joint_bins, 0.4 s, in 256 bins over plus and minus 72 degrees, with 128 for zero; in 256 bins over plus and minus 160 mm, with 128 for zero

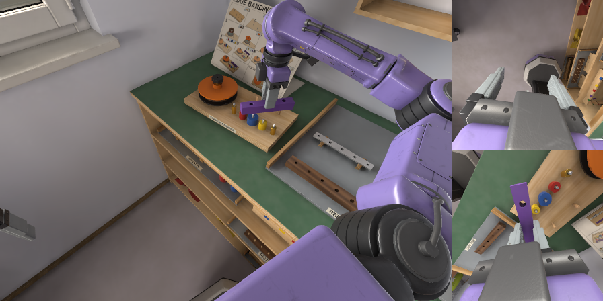R joints 107 75 85 99 -40 -125 1, 480 -407 973, 0 0 -100, 92 -38 0, 25. L joints 165 -12 -11 120 35 -57 -5, 428 276 950, 0 0 -100, 0 -100 0, 94. Torso joints 673. Base. Head -31 52. Camera 114 -39 1382, 52 -32 -79, -52 -85 0

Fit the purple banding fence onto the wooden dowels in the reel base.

126 121 124 109 122 135 136 0 128 128 128 128 128 128 128 255 128 128 128 128 128 128
